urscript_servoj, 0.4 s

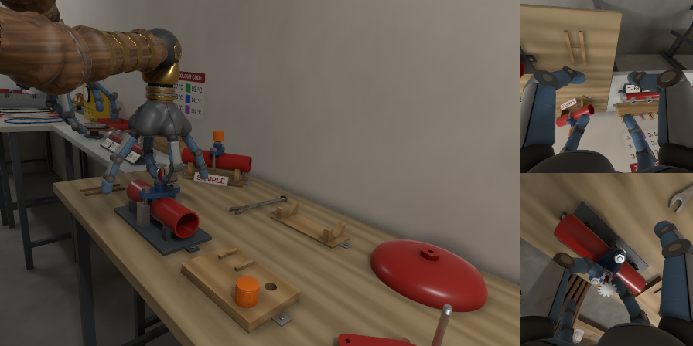R joints -20 10 -15 88 2 -98 128, 530 45 995, 0 0 -100, -4 -100 0, 20, tips 0 -20 164, 116 0 177, 6 20 164, -116 0 177. L joints -63 49 127 123 -16 -75 -120, 500 406 1086, 39 15 -91, -70 69 -19, 110, tips 0 65 179, 64 0 179, 0 -65 179, -65 0 178. Torso joints 721. Base. Camera 199 -593 1238, 69 67 -29, 71 -69 9
servoj([-0.3497, 0.1757, -0.2592, 1.5352, 0.0423, -1.7073, 2.2265]) # right
rq_move(229) # right
set_thumb([0.000, -0.020, 0.164]) # right
set_index([0.116, 0.000, 0.177]) # right
set_middle([0.006, 0.020, 0.164]) # right
set_ring([-0.116, 0.000, 0.177]) # right
servoj([-1.0973, 0.8499, 2.2158, 2.1493, -0.2797, -1.3067, -2.1002]) # left
rq_move(112) # left
set_thumb([0.000, 0.065, 0.179]) # left
set_index([0.064, 0.000, 0.179]) # left
set_middle([0.000, -0.065, 0.179]) # left
set_ring([-0.065, 0.000, 0.178]) # left
set_torso([0.721])
set_base([0.000, 0.000, 0.0000])

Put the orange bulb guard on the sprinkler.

servoj([-0.3518, 0.1828, -0.2558, 1.6282, 0.0441, -1.8067, 2.2326]) # right
rq_move(193) # right
set_thumb([0.000, -0.035, 0.165]) # right
set_index([0.135, 0.000, 0.166]) # right
set_middle([0.001, 0.035, 0.165]) # right
set_ring([-0.135, 0.000, 0.166]) # right
servoj([-1.0977, 0.8498, 2.2167, 2.1500, -0.2789, -1.3072, -2.1007]) # left
rq_move(111) # left
set_thumb([0.000, 0.064, 0.179]) # left
set_index([0.065, 0.000, 0.179]) # left
set_ring([-0.065, 0.000, 0.179]) # left
set_base([0.000, 0.000, -0.0001])
